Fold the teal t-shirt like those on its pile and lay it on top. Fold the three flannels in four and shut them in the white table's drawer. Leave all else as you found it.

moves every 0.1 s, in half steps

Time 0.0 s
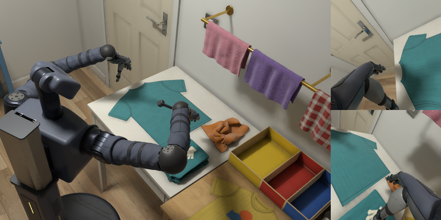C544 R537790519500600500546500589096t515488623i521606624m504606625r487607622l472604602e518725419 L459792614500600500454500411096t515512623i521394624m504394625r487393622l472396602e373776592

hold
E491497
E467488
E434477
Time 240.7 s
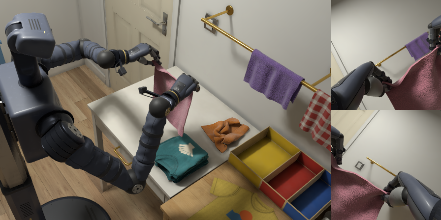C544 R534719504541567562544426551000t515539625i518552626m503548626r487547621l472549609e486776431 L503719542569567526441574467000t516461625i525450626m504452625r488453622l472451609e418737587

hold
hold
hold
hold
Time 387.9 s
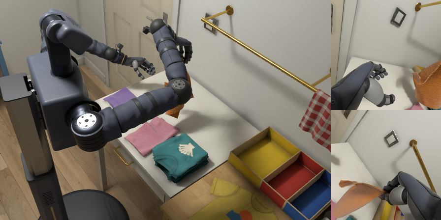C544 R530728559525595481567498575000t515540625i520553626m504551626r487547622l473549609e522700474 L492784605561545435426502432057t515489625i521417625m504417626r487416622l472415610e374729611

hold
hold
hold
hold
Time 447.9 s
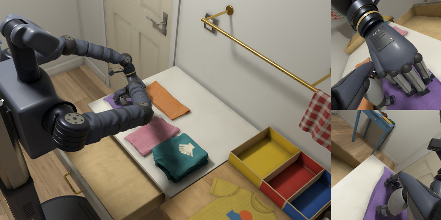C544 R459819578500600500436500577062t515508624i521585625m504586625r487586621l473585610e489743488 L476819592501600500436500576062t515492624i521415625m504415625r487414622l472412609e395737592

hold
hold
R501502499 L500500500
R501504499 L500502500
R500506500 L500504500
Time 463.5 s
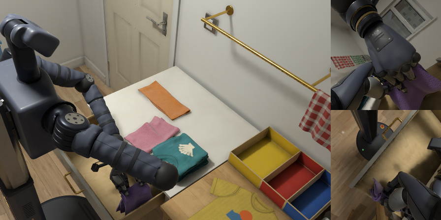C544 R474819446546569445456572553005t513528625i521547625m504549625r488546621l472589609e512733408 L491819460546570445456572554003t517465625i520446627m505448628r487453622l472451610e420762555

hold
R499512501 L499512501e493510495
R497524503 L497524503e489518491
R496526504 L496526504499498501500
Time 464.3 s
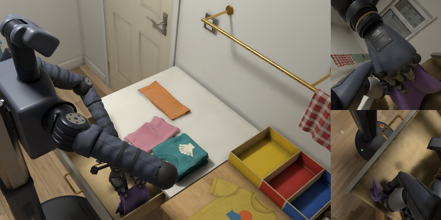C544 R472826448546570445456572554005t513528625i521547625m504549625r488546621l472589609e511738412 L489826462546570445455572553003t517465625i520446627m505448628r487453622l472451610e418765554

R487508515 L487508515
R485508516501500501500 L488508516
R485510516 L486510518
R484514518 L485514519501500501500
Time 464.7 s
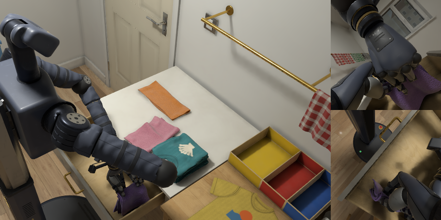C544 R469828451545571446455571555005t513528625i521547625m504549625r488546621l472589609e511741417 L486828465545570445455571554003t517465625i520446627m505448628r487453622l472451610e416765556

R484518518 L483518520
R483522520501500501500 L482522522
R482524522 L482526522501500501500e500496506
R482526522 L482528522e506492503
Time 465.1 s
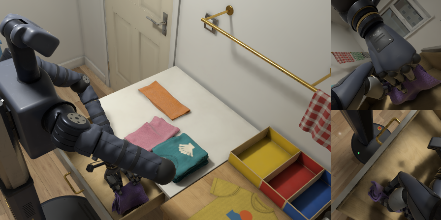C544 R466833456545571446455570555005t513528625i521547625m504549626r488546621l472589609e510746423 L482833470544572446454570555003t517465625i520446627m505448628r487453622l472451610e415765558

R483526520503500500500 L485526519e506494500
R484524518 L486526518503500500500e504496499
R485524516501500501500 L485524516e504496499
R487524515503500503500 L487524515501500501500e506496497
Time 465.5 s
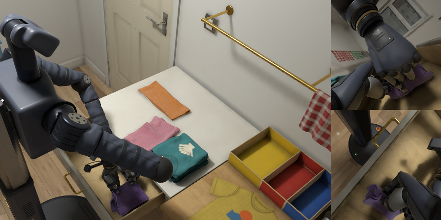C544 R462838460544572447454569556005t513528625i521547625m504549626r488546621l472589609e508751428 L479838474544573447453569556003t517465625i520446627m505448628r487453622l472451610e416764558

R487524515 L488524516501500501500e509496495
R488524514 L489522515501500501500e509494492
R488524514501500501500 L489524515501500501500e512494489
R488524514504500502500 L488526511501500501500e518492484
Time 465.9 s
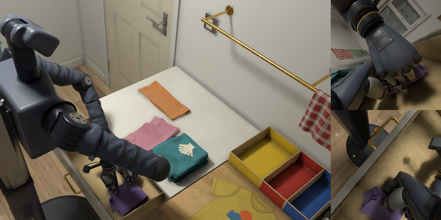C544 R460844463543573448453568556005t513528625i521547625m504549626r488546621l472589609e506755432 L476844477543573448453568556003t517465625i520446627m505448628r487453622l472451610e418763557

R489522512 L491524511e519494480
R495512507 L495514507503500500500e513492488
R499504501
hold
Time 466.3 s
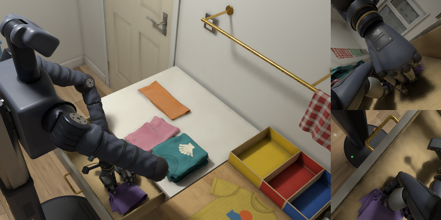C544 R458847465543574449453567557005t513528625i521547625m504549626r488546621l472589609e505757433 L475847479543574449452567557003t517465625i520446626m505448628r487453622l472451610e421762554

hold
R496500504 L496502504
R492502510499500501500 L492504510
R491504511 L489504512
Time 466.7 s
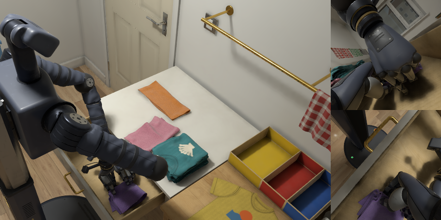C544 R458847466543574449453567557005t513528625i521547625m504549626r488546621l472589609e505758434 L474847479543574449452567557003t517465625i520446626m505447628r487453622l472451610e420762555

R491504511 L491504511
L495504507
hold
hold
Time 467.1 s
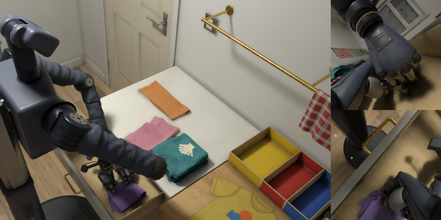C544 R456848467543574448452567557005t513528625i521547625m504549626r488546621l472589609e504759436 L473847481543574449452567557003t517465625i520446626m505447628r487453622l472451610e420762556

hold
R500498500l501500500 L499500501
Rt504524493i499493497m501498498r500504500l500499500 Lt500480492i500513495m499506495r500495500l499495500
R500496500501500501500t503510497i500508500m500510499r498515503l501487501 L500498500t499496498i501497500m499493499r500488500l499488501
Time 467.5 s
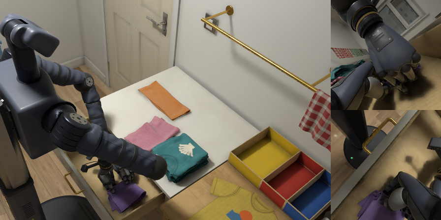C544 R456847467543574448452567557006t513529625i521549625m504551626r487549621l472587610e504759436 L473847481543574449452567557004t517465625i520445627m504446627r487451622l472448610e420762556

R499496501t502499499i500516501m500514500r499515501l501485500 L500498500500502503500t498507500i501490499m499485500r500481500l500484500
Rt502497500i500517501m500513499r499514500l501487499 L500498500t498509500i501486499m500487499
R499498501t502495500i500513499m500511499r501508499 L500498500t498509500i500488498m500492498r500491500l500491499
R499496501i500506499m500505500l500497500 L499496501t499504500i500495499m500499498l501495499
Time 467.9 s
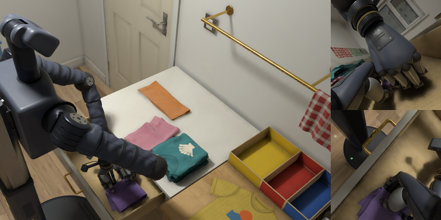C544 R456847467542575449452566557026t515527624i521568625m504568625r487565622l473571609e504758435 L473847481542575448452566557027t515474624i521431625m504432625r487433622l472433609e420761556

R497496503t500499500i500500499m500501500r501503500l500498500 L497496503i500501500
R497498503i500498500 Lt500499500m500501500e491504508
R497498503m500499500 L497498503
R495498507 L494498508
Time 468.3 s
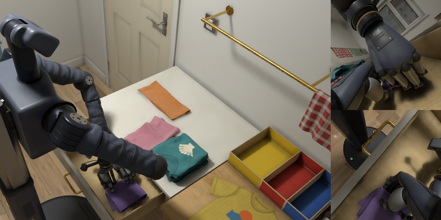C544 R456846468542575449452566557026t515526624i521567625m504567625r488568622l473570609e504758436 L472847482542575448452566557025t515473624i521433626m504433625r487433622l473431609e419762558

R492498510 L491498511e488502514
R487500515 L487500515e482504519
R483500520 L482500519e480504523
R479498524 L480498523e479500524
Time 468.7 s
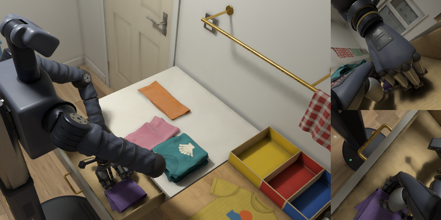C544 R453846471542575449452566557026t515526624i521567625m504567625r488568622l473570609e503760439 L469846486542575448452566557025t515473624i521433626m504433625r487433622l473431609e416762562

R480498526 L480498526e480498523
R480500526 L479500524e482498522
R480498523 L480498523e483498523
R482490519503500503500 L483490520503500503500e480492529
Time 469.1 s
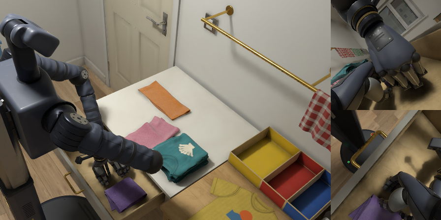C544 R448846477542575449452566557026t515526624i521567625m504567625r488568622l473570609e500762445 L465846491542575449452566558025t515473624i521433626m504433625r487433622l473431609e411761567

R486482518507500505500 L486482518507500505500e476488536
R488470516508500506500 L488472516507500505500e471482542
R488460516507500505500 L489460518507500505500e469476547
R489448518507500505500 L489448518508500506500e474464548
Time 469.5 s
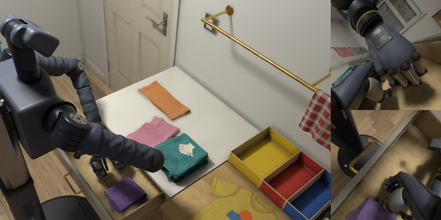C544 R446840480540579453450562560026t515526624i521567625m504567625r488568622l473570609e501761446 L462840494539579452450562560025t515473624i521433626m504433625r487433622l473431609e405758576

R489440518507500507500 L488440516507502507500e477458546
R491436517507500507500 L489434518505502506500e475456544
R492438515507500505500 L491436517507500505500e477458540
R494460508 L494458508e486472523
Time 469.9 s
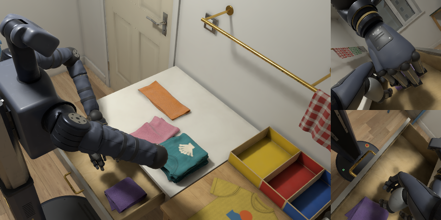C544 R443825484536583458447555564026t515526624i521567625m504567625r488568622l473570609e505756446 L460825498535583457447556564025t515473624i521433626m504433625r487433622l473431609e399748585

R497486503 Le495490507
R500498500
hold
R500496500501500501500t500496500i500505500m500505500r500505500l500505500 L500496500t500504500i500496500m500496500r500496500l500495500
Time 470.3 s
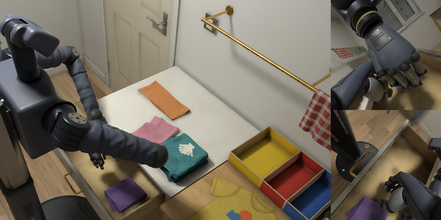C544 R443825484536583457447555564026t515526624i521567625m504567625r488568622l473570609e505755447 L460825498535583457447555564025t515473624i521433626m504433625r487432622l473431609e399747586

R500474506504500504500t500487500i500513500m500513500r500511500l500513500 L501474504504500504500t500513500i500487500m500487500r500489500l500487500
R501452510510500508500t500483500i500518500m500517500r500517500l500516500 L502450509508500509500t500518500i500482500m500483500r501486500l500485501
R504448513510500508500i500513500e519470491 L504446513511500509500m500487500r500487500
R505456514508500509500t500493500l500505500e514472495 L502454514510500508500r500492499
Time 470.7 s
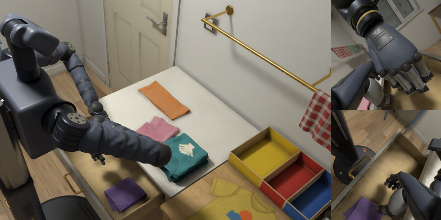C544 R443816487531587463444549567060t515510624i521585625m504584625r488585622l472587609e508751445 L460816501530588463444548567060t515491624i521415626m504416625r488417622l473415610e394744590

R505460520510500508500l500502500e513476494 L502458517508500506500l500497499
R507462526510500508500 L507460523510500508500r500498500
R511466530511500509500 L513466532511500509500
R515472540512500508500 L514474539512500508500
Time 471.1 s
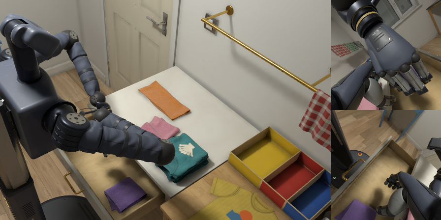C544 R445808493525592470441539571062t515508625i521585625m504585625r488586622l472588609e510746443 L462808507525592469441540570062t515492624i521414626m504415625r487414622l473412609e399730593

R517476552514500506500 L517476552514498506500
R522480566515500505500 L522478563515498505500
R530482575515500505500 L529480576515500505500
R534484582515498505500 L536484584515500505500
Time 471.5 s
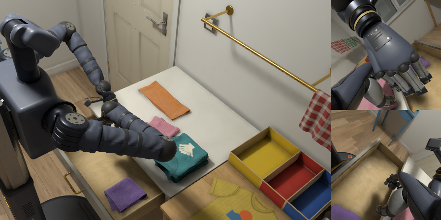C544 R449804506522595479440530574062t515508625i521585625m504585625r488586622l472588609e512743444 L466804519523595479440531574062t515492624i521414626m504415625r487414622l473412609e397720595

R538484590515498505500 L538486590515498505500e460512515
R539486591515500505500 L541486593515498505500e471510510
R540490588515500505500 L539490591514498506500
R540494585515500505500 L540492585515500505500
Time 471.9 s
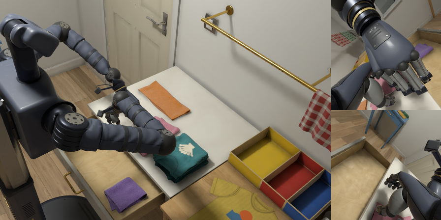C544 R459801528518598491438518576062t515508625i521585625m504585625r488586622l472588609e511741450 L475801542518598491438519576062t515492624i521414626m504415625r487414622l473412609e391722598

R540496580514500504500 L540496580515500505500
R537498574511500503500e494494529 L539498576510500505500
R535502571508498503500 L535502571507498505500
R536504570507498505500 L533504570507498505500
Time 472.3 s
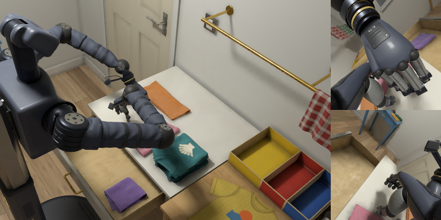C544 R466801545515599498437511577062t515508625i521585625m504585625r488586622l472588609e510740457 L483801559514599498437511577062t515492624i521414626m504415625r487414622l473412609e393724597

R536504570507500505500 L536504570507500505500
R536506567507500505500 L539506567507500505500
R536510564507500505500 L538510566507498505500
R537512564507500505500 L537510564506498503500
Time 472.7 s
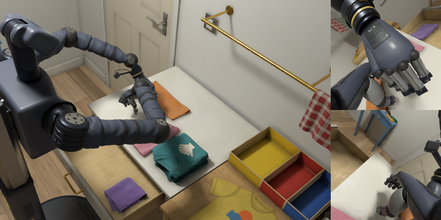C544 R473803558511599502437506577062t515508625i521585625m504585625r488586622l472588609e506742465 L490803572511599502436506577062t515492624i521414626m504415625r487414622l473412609e399727593

R537512564507500505500 L537512564506500503500
R537514564507498505500 L538516563507500505500
R531514553506498503500 L533514551507498505500
R519508526 L517508528
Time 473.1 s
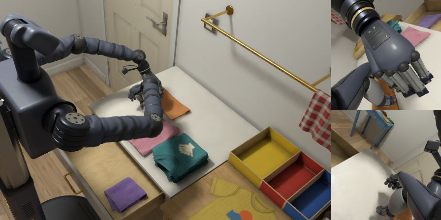C544 R481806572507600506436500576062t515508625i521585625m504585625r488586622l472588609e499745474 L498806585508600506436501577062t515492624i521414626m504415625r487414622l473412609e409731587

hold
R499498499
hold
hold
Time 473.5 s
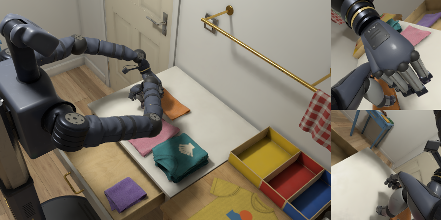C544 R481806572508599506436500577062t515508625i521585625m504585625r488586622l472588609e499745475 L498806586508599506436500577062t515492624i521414626m504415625r487414622l473412609e410731586

hold
R501500501
R501500501
hold
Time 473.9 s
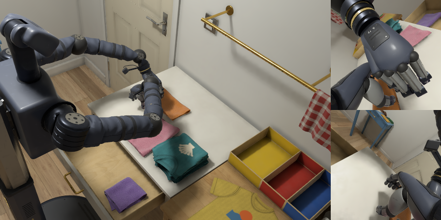C544 R482806573508599506436500577062t515508625i521585625m504585625r488586622l472588609e499745475 L498806586508599506436500577062t515492624i521414626m504415625r487414622l473412609e410731586

hold
hold
B507500500
B520500500
B534500500
